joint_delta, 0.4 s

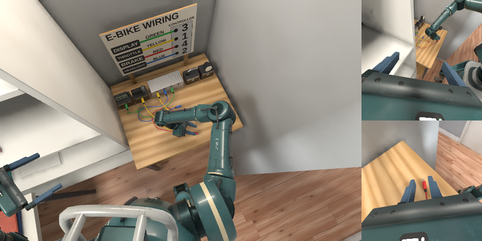R joints 80 34 -120 90 81 -104 0, 367 -319 890, -37 -66 -65, -88 48 1, 32. L joints 32 50 17 133 -72 97 -14, 336 212 1252, 34 -75 -56, -94 -33 -13, 110. Torso joints 483. Base. Camera 159 -171 1836, 29 -10 -95, -37 -93 -1

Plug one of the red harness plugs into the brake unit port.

R439460484419472526487500 B500500500
